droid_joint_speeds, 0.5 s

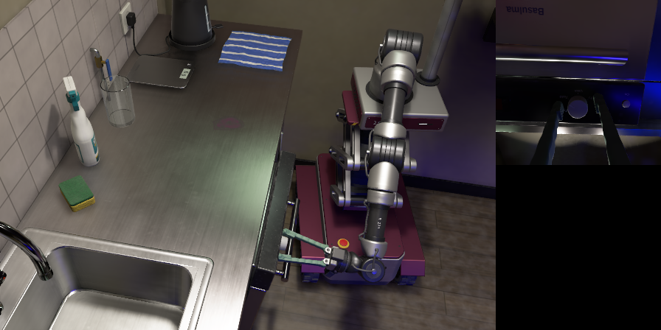R joints 13 104 5 30 -104 96 120, 628 -386 756, -16 -97 17, 95 -20 -24, 62. Torso joints 147. Camera 1503 -501 1940, -71 0 -70, -2 100 2

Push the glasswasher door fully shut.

[0.02, -0.02, -0.01, 0.03, 0.00, -0.03, 0.01, 0.35, 0.000]
